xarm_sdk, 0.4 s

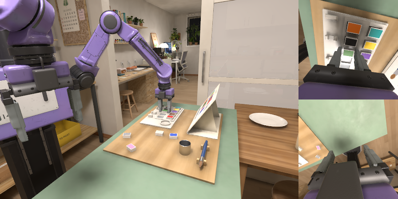R 489 -15 230, 0 0 -100, 0 -100 0, 94. L 340 557 35, 0 0 -100, 96 29 0, 40. Base. Camera 846 -93 371, -66 69 -31, 73 68 -5
right.set_servo_cartesian([489.0, -15.1, 229.8, 180.0, -0.1, -0.1])
right.set_gripper_position(850)
left.set_servo_cartesian([340.5, 557.2, 35.0, -180.0, -0.2, 106.6])
left.set_gripper_position(363)
base.move(0.0, 0.0, 0.0)

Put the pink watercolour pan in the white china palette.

right.set_servo_cartesian([489.1, -15.2, 229.7, 180.0, 0.0, -0.1])
left.set_servo_cartesian([345.5, 540.9, 55.2, -179.9, -0.1, 105.1])
base.move(-0.2, 0.0, 0.0)
